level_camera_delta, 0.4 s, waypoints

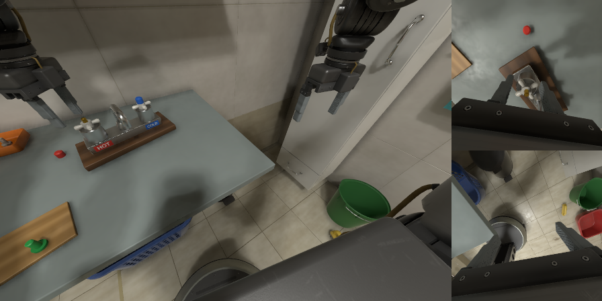R 250 225 367, 0 100 0, 95 0 31, 110. L -409 214 336, 0 100 0, 0 0 100, 52. Base. Head -18 45. Camera 343, 0 71 70, 100 0 0

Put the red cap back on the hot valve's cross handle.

R499500500 L427561486500500499485
